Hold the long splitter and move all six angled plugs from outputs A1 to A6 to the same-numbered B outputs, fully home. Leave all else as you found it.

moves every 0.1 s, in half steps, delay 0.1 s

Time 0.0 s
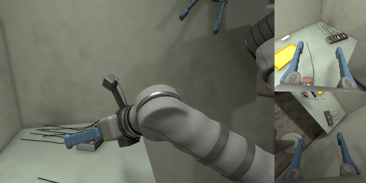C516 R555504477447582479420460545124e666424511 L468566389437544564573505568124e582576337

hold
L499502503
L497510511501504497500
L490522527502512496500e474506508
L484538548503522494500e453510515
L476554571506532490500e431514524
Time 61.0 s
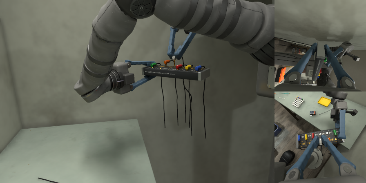C516 R529528448460577449421500562009e625434494 L513539463576496565496400499024e503485374

L500488500
L500488500
hold
hold
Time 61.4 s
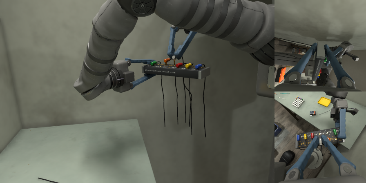C516 R529527448460576449421500562009e625434494 L513538463576496565496400498024e503484374

hold
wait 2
L503502501
L503508501
hold
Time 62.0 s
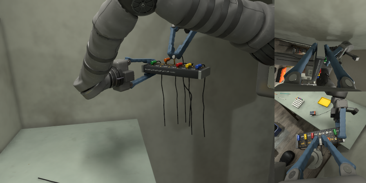C516 R529527448460576449421500562009e625434494 L513537463576496565497400498024e503483373

L501506502
hold
hold
hold
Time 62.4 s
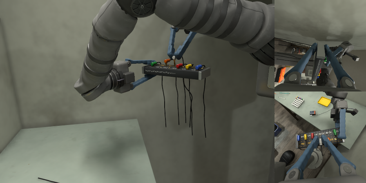C516 R529528448461577449421500562009e625434494 L513538463576496565495400498024e503484374

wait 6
L501498502
L501496502
L501494502
L501492502
L501490502
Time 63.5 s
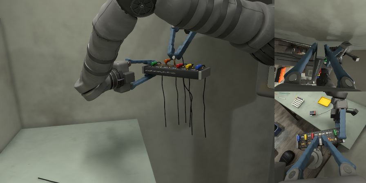C516 R529528448460577449421500562009e625434494 L513538463576496565496400499024e503484374

L500490500
L500492500
hold
hold
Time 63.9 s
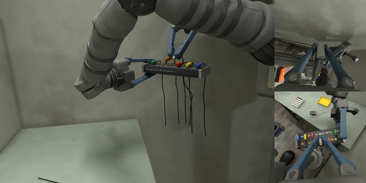C516 R529528448460577449421500562009e625434494 L513537463576496565496400499024e503483374

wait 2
L500494500
L500488500
L498484501
L498484501
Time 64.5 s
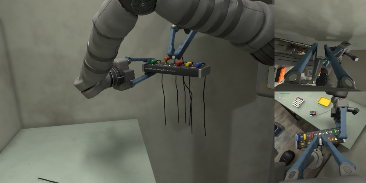C516 R529527448460576449421500562009e625434494 L513536463576496565496400498024e503483374

L498486501
L500488500
L500490500
hold
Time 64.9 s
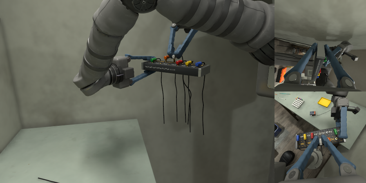C516 R529527448460576449421500562009e625434494 L513535463576496565497400498024e504482373

L501494502
hold
hold
hold
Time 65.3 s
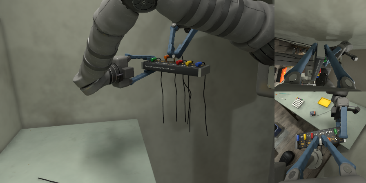C516 R529527448460576449421500562009e625434494 L513534463576496565497400497024e504482373

R502508499
hold
hold
hold
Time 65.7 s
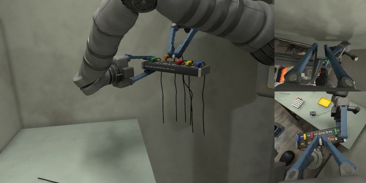C516 R529527448460576449421500562009e625434494 L513534463576496565497400497024e504482373

hold
hold
hold
hold
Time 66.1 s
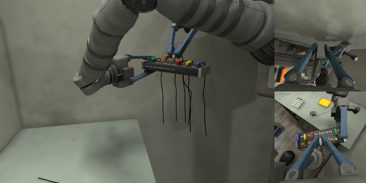C516 R529527448460576449421500562009e625434494 L513534463576496565497400497024e504482373

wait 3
L500496500
L498498501
L498500501
hold
L498500501
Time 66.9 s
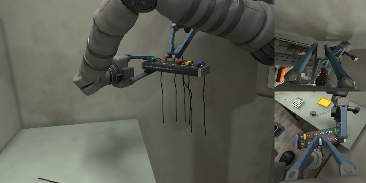C516 R529527448460576449421500562009e625434494 L513535463576496565497400498024e504482373

hold
hold
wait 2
L500500500496500493500
L502502499496500489500
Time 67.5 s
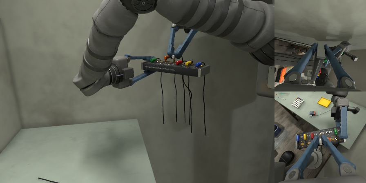C516 R529527448460576449421500562009e625434494 L512535463576496565497400498024e504482373

L503502501497500486500
L503502501498500485500
hold
L501500502497500490500
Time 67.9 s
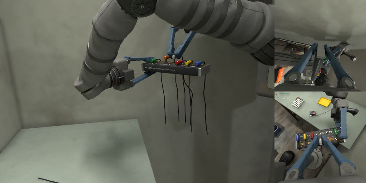C516 R529527448460576449421500562009e625434494 L513536463576493565492400497024e503484374

L500498500
hold
hold
hold
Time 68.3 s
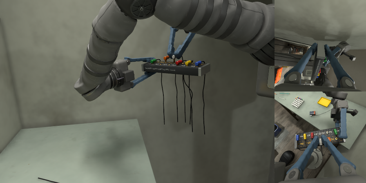C516 R529527448460576449421500562009e625434494 L513536463576492565491400498024e503485374

hold
hold
hold
hold
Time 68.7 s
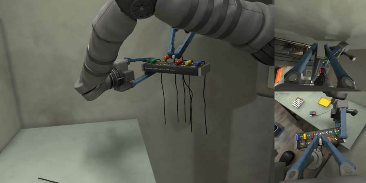C516 R529527448460576449421500562009e625434494 L513536463576492565491400498024e503485374

hold
hold
hold
hold
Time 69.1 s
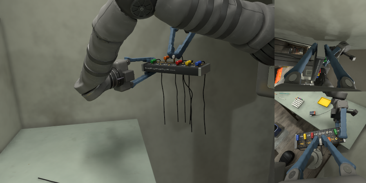C516 R529527448460576449421500562009e625434494 L513536463576492565491400498024e503485374

hold
hold
L502496499
L502494499
L502492499
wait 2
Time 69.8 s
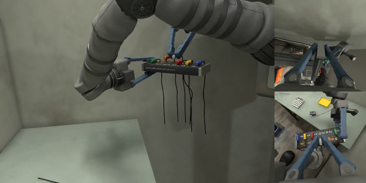C516 R529527448460576449421500562009e625434494 L513535463576492565491400497024e503485373

hold
L501496502
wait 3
L500496500
L500494500
hold
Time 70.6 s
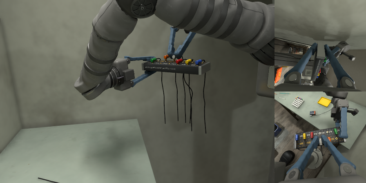C516 R529527448460576449421500562009e625434494 L513535463576492565491400498024e503484373

L500492500
hold
hold
L501498502
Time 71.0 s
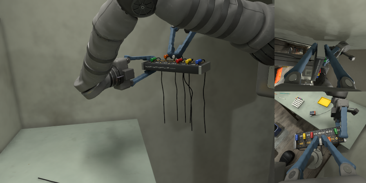C516 R529527448460576449421500562009e625434494 L513534463576492565491400498024e503484373

L501500502
L501502502
R502504499500500500510
R502504499500500500509 L500502500
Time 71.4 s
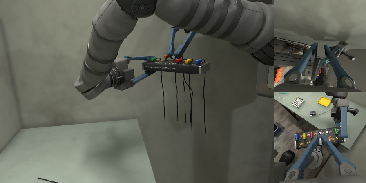C516 R529527448460577449421500562009e625434494 L513535463576492564491400498024e503484373

hold
hold
hold
L502498499
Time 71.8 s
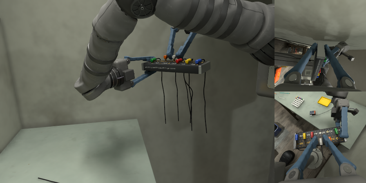C516 R529528448460577449421500562018e625434494 L513535463576491565490401498024e503485373

hold
hold
hold
hold
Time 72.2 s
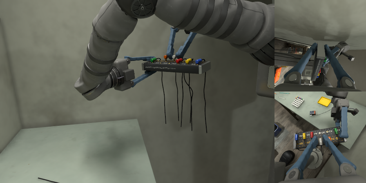C516 R529528448460577449421500562018e625434494 L513535463576491565490401498024e503485373

hold
hold
hold
hold
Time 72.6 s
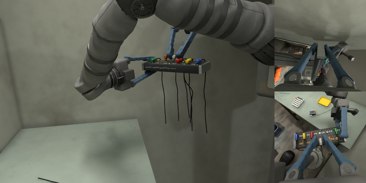C516 R529528448460577449421500562018e625434494 L513535463576491565490401498024e503485373

L500506500
L500516500497500499500
L500528500497500502500
L500536500498500504500
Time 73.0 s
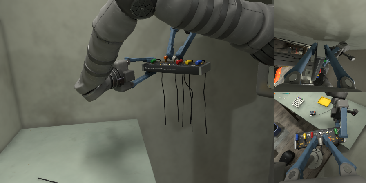C516 R529528448460577449421500562018e625434494 L513536463576491565490400498024e503485374

L498536501496498505500
L498534501495496503500
L497524502497490502500
L497516502497486499500
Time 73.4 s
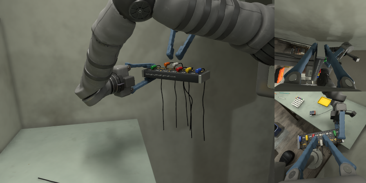C516 R529528448460577449421500562018e625434494 L513542463575495566494400499024e502486376

L493510499497478499500
L490510499496474498500
L484510500496466498500
L480510498498462497500
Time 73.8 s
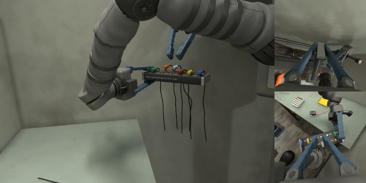C516 R529528448460576449421500562018e625434494 L511544463567496574495400499024e503486372

L473510497498456497500
L468508493498452497500
L463504491498450497500
L461502488498448497500
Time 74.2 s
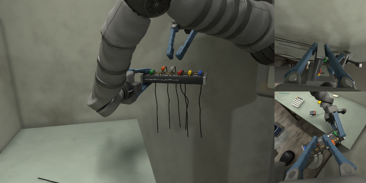C516 R529528448460576449421500562018e625434494 L507546463548496588495400498024e507485363

L457498485498448497500
L454496485498448497500
L451492482499448498500
L447490480501448497500
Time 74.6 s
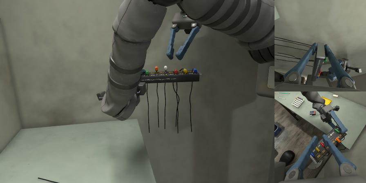C516 R529528448460576449421500562018e625434494 L500546461521496598496400497024e512481357

L444488479501448497500
L443488477500448496500e523484480
L442486475500448496500e521484481
L440486472501448497500e520488482
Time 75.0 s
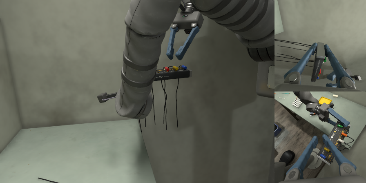C516 R529528448460576449421500562018e625434494 L492544458492496600498400496024e517477353

L439484470501448497500e518492483
L437484469501448497500e515498482
L437484469501448497500e512502484
L437484469501448497500e509508483
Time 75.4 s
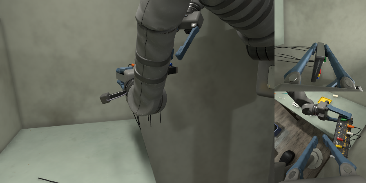C516 R529528448460576449421500562018e625434494 L482542453464496593499400496024e520474350

L437484467501448497500e505514485
L436484465501448497500e503520485
L438484464502448499500e497528486
L438484464502448499500e492536486
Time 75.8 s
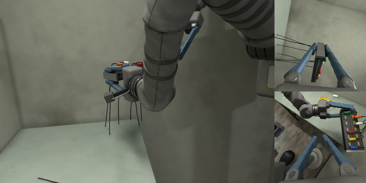C516 R529528448460577449421500562018e625434494 L472540448439497579500400496024e522475347

L438488464502448499500e488548486
L437488462502448499500e485558486
L440490463503448498500e480572486
L441492462503448498500e477586488
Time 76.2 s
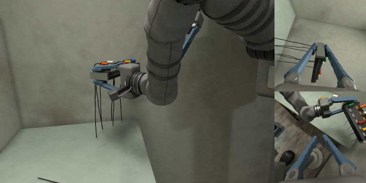C516 R529528448460577449421500562018e625434494 L462538443419497559502400497024e521481345

L444496463504448500500e473604490
L444498463503448501500e473620493
L446502462503448501500e474638499
L448504461504448502500
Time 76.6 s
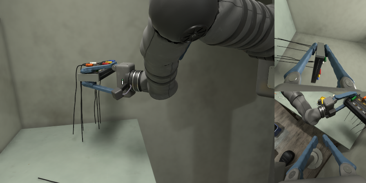C516 R529528448460577449421500562018e625434494 L453538437406497534502400499024e518494343

L453506462504450502500
L460508465504454502500
L466510469504458502500
L472510475504464502500
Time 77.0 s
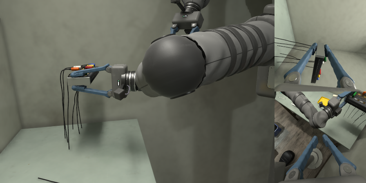C516 R529528448460577449421500562018e625434494 L446540431400497508503400500024e514517345

L476510479504470502500
L481508483504476502500
L489506488504482502500
L493504492504488502500
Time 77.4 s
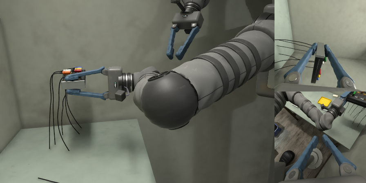C516 R529528448460577449421500562018e625434494 L443542428400497492503400500024e513532350

hold
hold
L499498498505498501500
L500498500508500502500
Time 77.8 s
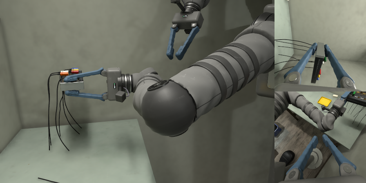C516 R529528448460577449421500562018e625434494 L442543427401496488504400501024e513537352

hold
L500498500506500503500
hold
hold
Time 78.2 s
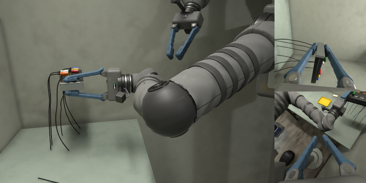C516 R529528448460577449421500562018e625434494 L442543427401496488505400498024e513537352

hold
L505502501
L511506503
L522516506505498501500
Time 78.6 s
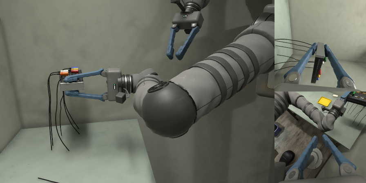C516 R529528448460577449421500562018e625434494 L442543427401495488505400498024e513538352

L531526510505496501500
L547540514504494502500
L559552519503494501500
L575564522503492501500
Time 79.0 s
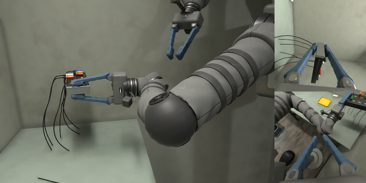C516 R529528448460577449421500562018e625434494 L447547428401495486505400497024e514543354

L582570522503492501500
L588572521503490501500
L591574522503490501500
L593572521503490501500
